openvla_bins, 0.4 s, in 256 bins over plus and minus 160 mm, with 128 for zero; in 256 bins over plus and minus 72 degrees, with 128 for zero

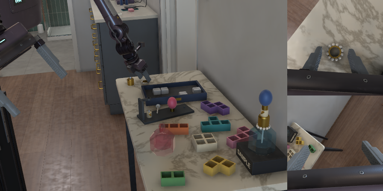R -200 -10 694, 63 76 16, -59 60 -54, 110. L 3 -88 1808, 43 65 63, 64 27 -72, 54. Base. Camera 657, -5 -92 -39

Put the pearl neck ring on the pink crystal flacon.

128 128 128 128 128 128 255 132 135 134 128 128 128 125 128 128 128
